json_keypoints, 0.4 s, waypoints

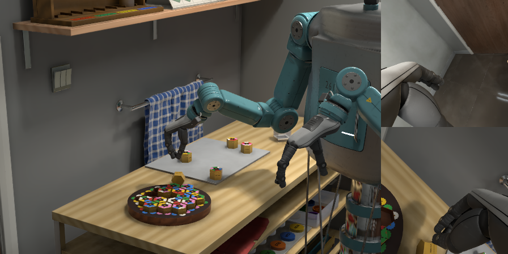R 415 -406 110, 1 -2 -100, 54 -84 3, 0, tips 16 39 124, 21 54 126, 4 53 125. L 413 216 258, 0 0 -100, -100 0 0, 96, tips 15 12 123, 21 -106 124, 4 -106 125. Base. Camera 1230 1255 767, -44 -85 -29, -89 46 0
{"right": {"points": [413.5, -403.4, 230.0, 409.6, -397.7, 109.8, 420.5, -414.5, 110.3], "thumb": [15.6, 38.6, 124.2], "index": [21.0, 53.9, 125.5], "middle": [4.1, 53.1, 125.4]}, "left": {"points": [412.6, 215.8, 378.2, 354.6, 215.8, 258.2, 470.6, 215.8, 258.2], "thumb": [15.2, 12.0, 123.1], "index": [21.2, -105.7, 124.2], "middle": [4.1, -106.2, 125.3]}, "base": [0.0, 0.0, 0.000]}

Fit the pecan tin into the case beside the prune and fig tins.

{"right": {"points": [389.6, -431.5, 216.3, 385.2, -395.8, 97.4, 426.1, -444.6, 98.3], "thumb": [15.2, 14.8, 124.3], "index": [21.0, 78.9, 125.5], "middle": [4.1, 77.9, 125.3]}, "base": [0.1, -0.1, 0.000]}
